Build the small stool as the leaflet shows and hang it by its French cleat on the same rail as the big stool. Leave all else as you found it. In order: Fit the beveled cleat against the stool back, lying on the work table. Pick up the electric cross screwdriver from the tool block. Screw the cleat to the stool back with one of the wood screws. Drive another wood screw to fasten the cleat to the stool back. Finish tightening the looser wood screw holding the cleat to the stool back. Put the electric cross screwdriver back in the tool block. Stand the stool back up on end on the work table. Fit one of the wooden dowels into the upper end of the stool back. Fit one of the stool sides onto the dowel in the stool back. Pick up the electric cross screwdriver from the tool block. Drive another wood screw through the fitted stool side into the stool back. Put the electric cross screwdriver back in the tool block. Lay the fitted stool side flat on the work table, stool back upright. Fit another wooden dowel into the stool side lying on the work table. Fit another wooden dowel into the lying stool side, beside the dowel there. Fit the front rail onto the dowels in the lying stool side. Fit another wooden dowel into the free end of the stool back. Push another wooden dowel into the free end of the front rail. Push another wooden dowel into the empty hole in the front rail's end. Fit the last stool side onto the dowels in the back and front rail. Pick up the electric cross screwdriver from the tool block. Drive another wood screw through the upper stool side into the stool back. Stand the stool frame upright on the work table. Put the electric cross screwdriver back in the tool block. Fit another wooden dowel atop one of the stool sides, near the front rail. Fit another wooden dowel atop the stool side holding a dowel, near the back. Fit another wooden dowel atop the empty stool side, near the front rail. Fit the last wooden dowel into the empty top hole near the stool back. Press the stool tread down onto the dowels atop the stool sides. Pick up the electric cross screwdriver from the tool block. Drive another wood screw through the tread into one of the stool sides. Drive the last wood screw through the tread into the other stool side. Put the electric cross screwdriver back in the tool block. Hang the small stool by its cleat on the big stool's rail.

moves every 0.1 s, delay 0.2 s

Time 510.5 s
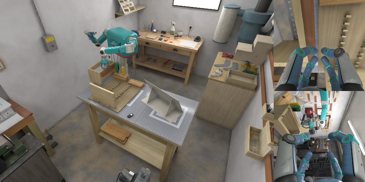C539 R356685756555501417440431460055t500465623i534500623m500534623r466500623e347740842 L414735637499600500597501524016t500515623i515500623m500485623r485500623e482667631

L557516488
L557516488
L557517488i501500500m500499500r499500500
L557517489
L557516488
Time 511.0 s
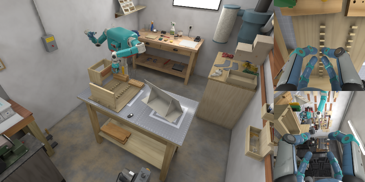C539 R356685756556501417440431459055t500465623i534500623m500534623r466500623e347740842 L444744631499600500597501524017t500515623i515500623m500485623r485500623e511668633

L557516488
L557516488t500501500r499500500
L557516488
L557516488
L556517488499500500500
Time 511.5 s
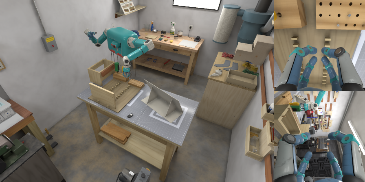C539 R356685756556501417440431460055t500465623i534500623m500534623r466500623e347740842 L475753625499600501597500523019t500516623i516500623m500484623r484500623e533665645

L555516488
L551514489
L543512490e509499510
L530508493
L517504496
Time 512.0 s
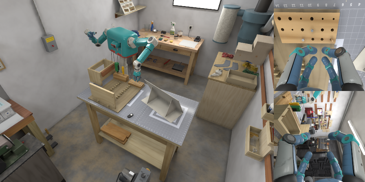C539 R356685756555501417440431460055t500465623i534500623m500534623r466500623e347740842 L504762619499600500597501523019t500516623i516500623m500484623r483500623e544661655

L510502499500500499500
hold
hold
hold
hold
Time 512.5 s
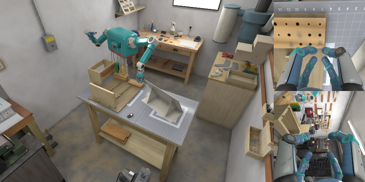C539 R356685756555501417440431460055t500465623i534500623m500534623r466500623e347740842 L511765617500600500597500523019t500516623i516500623m500484623r483500623e545661657

hold
L499499500
hold
hold
hold
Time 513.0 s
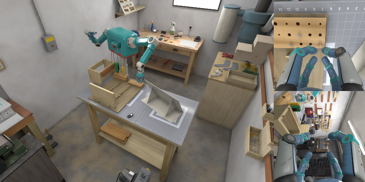C539 R356685756555501417440431460055t500465623i534500623m500534623r466500623e347740842 L511765617500600500597500523019t500516623i516500623m500484623r483500623e545661657

L501505500
L501513500
L502521499
L502525499
L501521500
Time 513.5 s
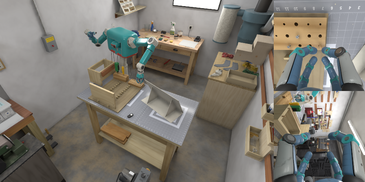C539 R356685756555501417440431460055t500465623i534500623m500534623r466500623e347740842 L511769617500600500597500523019t500516623i516500623m500484623r483500623e544662655

L501514500
L501507501
hold
L500499500
Lt500496500i497500500m500504500r504500500
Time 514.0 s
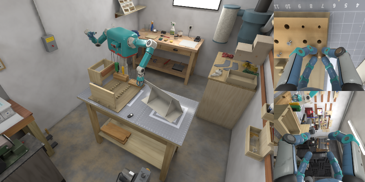C539 R356685756555501417440431460055t500465623i534500623m500534623r466500623e347740842 L511777617500600500597500523019t500516623i516500623m500484623r483500623e540666650

Lt500495500i496500500m500505500
Lt500495500i496500500m500505500r505500500
Lt500495500i496500500m500505500r505500500
Lt500495500i496500500m500505500r505500500
Lt500495500i495500500m500502500r505500500
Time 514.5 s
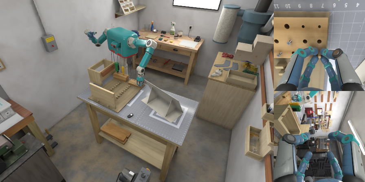C539 R356685756555501417440431460055t500465623i534500623m500534623r466500623e347740842 L511777616500600500597500523009t500511623i512500623m500488623r488500623e540666650

Lt500499500i495500500m500500499r505500500
Lt500498499i498500500m500503499r502500499
Lt500492495i490500494m500513493r511500493
Lt500485491i481500487m500522487r520500487
Lt500481487i475500481m500527481r525500481
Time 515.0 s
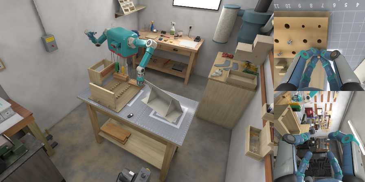C539 R356685756555501417440431460055t500465623i534500623m500534623r466500623e347740842 L511777616500600500597500523005t500508624i509500624m500490624r491500624e540666650

Lt500482488i476500482
Lt500483489i477500483r524500482
Lr524500483
Lt500484489
hold
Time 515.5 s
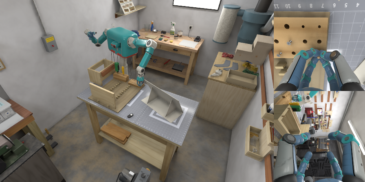C539 R356685756555501417440431460055t500465623i534500623m500534623r466500623e347740842 L511777617500600500597500523002t500506623i508500622m500491623r493500622e540666650

hold
L501499500
hold
hold
hold
